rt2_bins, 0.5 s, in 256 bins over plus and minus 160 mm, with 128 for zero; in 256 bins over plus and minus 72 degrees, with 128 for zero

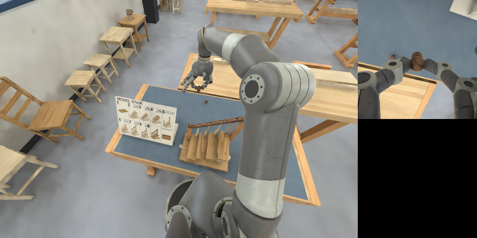R 525 461 334, 1 0 -100, -61 79 -1, 18, tips 0 -22 175, 30 96 176, 0 19 177, -30 103 173. Base. Camera -6 201 866, 42 33 -84, 62 -78 0

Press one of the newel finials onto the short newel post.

0 42 99 148 128 129 175 249 128 128 128 128 128 128 128 128 128 128 128 128 128 128 128
